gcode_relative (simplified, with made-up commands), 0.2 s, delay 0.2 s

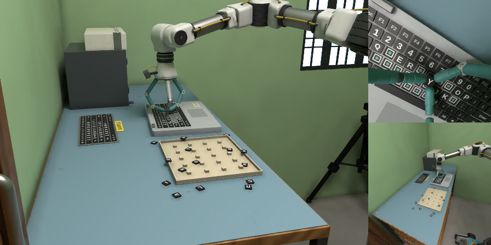R 615 -481 13, 0 1 -100, 1 -100 -1, 15, tips 0 -12 167, 13 7 167, -13 7 167. Base. Camera 796 733 415, -19 -93 -33, -98 20 0

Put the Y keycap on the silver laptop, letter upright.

G91 G1 X-0.4 Y-0.3 Z-0.1 A0.0 B0.0 C0.0 S0.0
